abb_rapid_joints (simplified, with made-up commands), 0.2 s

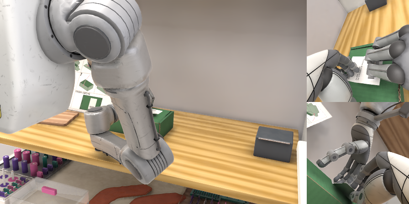R joints 27 5 -59 72 -70 -72 91, 664 18 101, 79 -26 -55, 58 1 82, 2, tips 17 41 134, 25 60 135, 7 57 136, -12 56 131. L joints 97 31 -139 79 13 6 107, 704 62 93, -6 9 -99, -64 76 11, 90, tips 10 3 133, 25 -104 135, 7 -103 134, -12 -105 132. Torso joints 831. Base. Camera -403 -583 540, 85 43 -31, 46 -89 3
T_ROB_R: MoveAbsJ [27.2,5.2,-59.2,72.2,-69.9,-72.3,91.2], v10, fine, tool0;
T_ROB_R: g_MoveTo 1.8;
T_ROB_R: Set_thumb [17.0,40.9,134.0];
T_ROB_R: Set_index [24.6,60.4,134.7];
T_ROB_R: Set_middle [6.8,57.3,135.7];
T_ROB_R: Set_ring [-11.7,56.4,131.0];
T_ROB_L: MoveAbsJ [96.8,30.9,-139.4,78.6,12.9,6.1,107.0], v10, fine, tool0;
T_ROB_L: g_MoveTo 90.0;
T_ROB_L: Set_thumb [9.9,2.7,133.3];
T_ROB_L: Set_index [25.2,-104.3,135.1];
T_ROB_L: Set_middle [6.9,-102.7,133.9];
T_ROB_L: Set_ring [-11.5,-104.8,131.5];
Set_torso [830.6];
Set_base [0.0,0.0,0.0];

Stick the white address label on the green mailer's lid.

T_ROB_R: MoveAbsJ [27.2,5.2,-59.1,72.4,-69.8,-72.3,91.0], v10, fine, tool0;
T_ROB_R: g_MoveTo 22.0;
T_ROB_R: Set_thumb [15.0,27.9,134.0];
T_ROB_R: Set_index [24.6,71.4,135.7];
T_ROB_R: Set_middle [6.8,70.3,135.6];
T_ROB_R: Set_ring [-11.7,69.4,131.0];
T_ROB_L: MoveAbsJ [96.9,29.3,-141.4,77.2,13.9,7.8,107.8], v40, fine, tool0;
T_ROB_L: g_MoveTo 91.6;
T_ROB_L: Set_thumb [10.4,2.8,133.4];
T_ROB_L: Set_index [25.1,-104.6,135.1];
T_ROB_L: Set_middle [6.8,-105.7,135.9];
T_ROB_L: Set_ring [-11.5,-104.7,131.5];
